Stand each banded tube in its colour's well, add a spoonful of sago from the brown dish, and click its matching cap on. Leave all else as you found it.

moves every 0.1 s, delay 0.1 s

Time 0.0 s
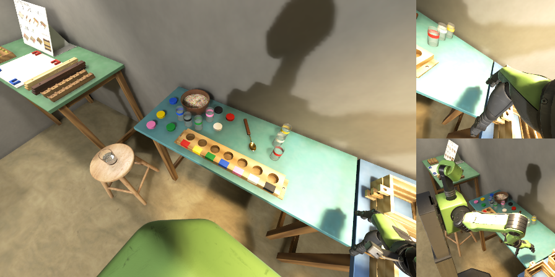C555 R606636263500600500560500580096t515488623i521606624m504606625r487607622e616526211 E537555

hold
R500497500e500497500
R500490500e500490500
R500482500e500482499
R500476500e500479496
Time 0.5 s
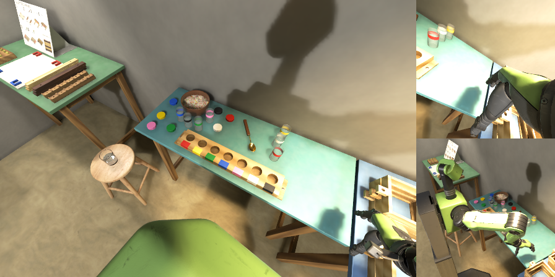C555 R606636263500600500560500580096t515488623i521606624m504606625r487607622e616526211 E537555

R500474500e500477496
R500477500e500477501
R500485500e500483503
R500494500e500493501
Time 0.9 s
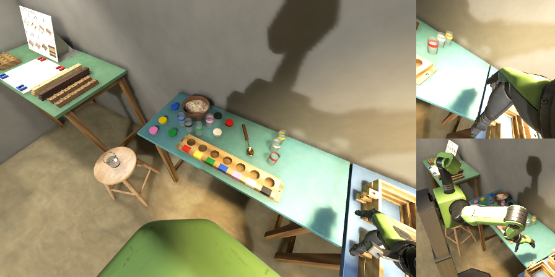C555 R606635263500600500560500580096t515488623i521606624m504606625r487607622e616527211 E537555

hold
hold
hold
hold
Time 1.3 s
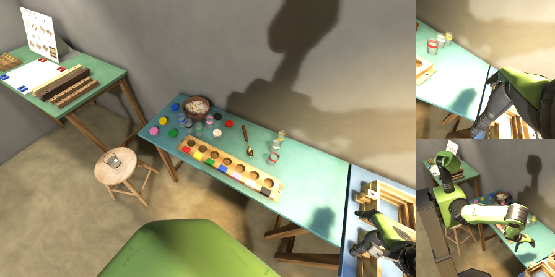C555 R606636263500600500560500580096t515488623i521606624m504606625r487607622e616526211 E537555

E490499
E467497
E435494
E401491
E374489
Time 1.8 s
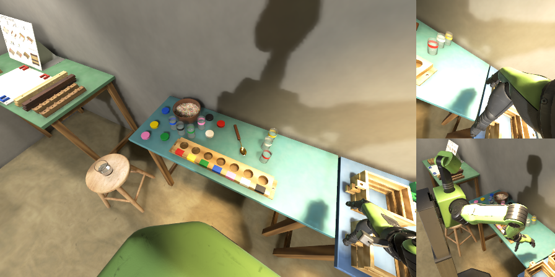C554 R603636275500600500551500586096t515488623i521606624m504606625r487607622e618526224 E531554

E356487
E351487
E358487
E377489
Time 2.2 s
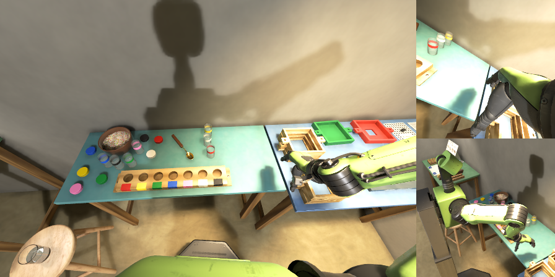C551 R564637323500600500497500600096t515488623i521606624m504606625r487607622e605527289 E498551

E406492
E441495
hold
hold
